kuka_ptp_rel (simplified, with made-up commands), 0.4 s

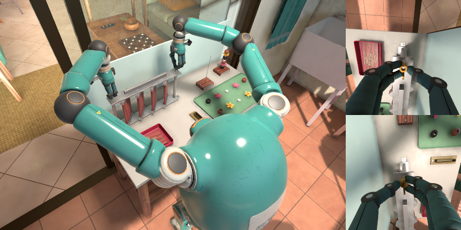R joints 113 49 -81 69 105 -95 -140, 572 -150 1077, 1 1 -100, -100 -8 -1, 8, tips 0 -14 145, 12 10 146, -12 11 147. L joints 123 64 -101 81 -64 85 43, 541 241 1076, 2 0 -100, 100 8 2, 8, tips 0 16 145, 12 -10 146, -12 -8 146. Torso joints 464. Base. Camera -167 390 1746, 52 -38 -77, -54 -84 5

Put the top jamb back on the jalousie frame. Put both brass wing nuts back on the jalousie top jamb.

R: PTP_REL {A1 -0.67, A2 0.06, A3 0.00, A4 0.46, A5 -0.37, A6 0.59, A7 0.15}
R: GRIP(0.0)
L: PTP_REL {A1 -0.64, A2 -0.01, A3 -0.10, A4 0.52, A5 -0.37, A6 -0.82, A7 0.29}
L: GRIP(0.0)
